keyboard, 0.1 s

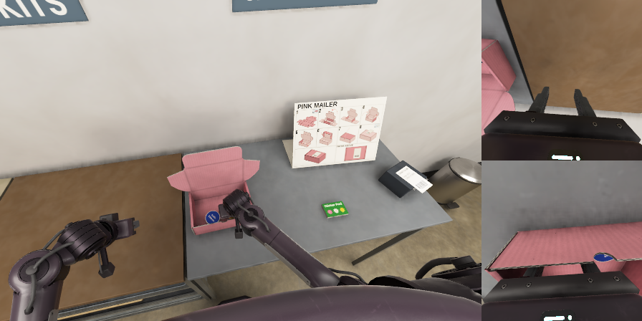R -26 752 348, -7 96 29, -97 0 -23, 61. L -360 622 243, -11 87 48, -97 0 -23, 50. Base. Head -12 50. Camera 771, 0 77 63, 100 0 0

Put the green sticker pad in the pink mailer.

R> d1 r22
